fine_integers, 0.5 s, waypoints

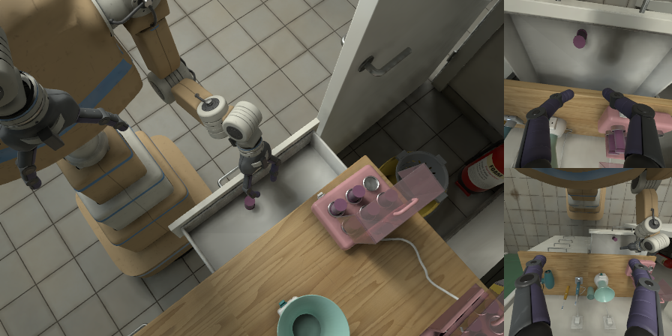R 281 44 644, 0 0 -100, 0 100 0, 126, tips 0 -74 146, 0 74 147. L 400 317 204, 41 -3 -91, -14 99 -9, 44, tips 0 31 146, 0 -30 147. Camera 596 122 1193, -24 19 -95, 61 79 0
28059,4352,64435,-9,-31383,24,12610,0,-7437,14613,0,7361,14675,39992,31653,20375,-2122,27104,-874,4374,0,3059,14596,0,-2975,14673

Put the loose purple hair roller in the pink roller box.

28071,4335,64441,-8,-31393,8,12610,0,-7436,14613,0,7360,14675,38559,28061,17152,-161,28222,-23,4360,0,3013,14575,0,-3002,14678
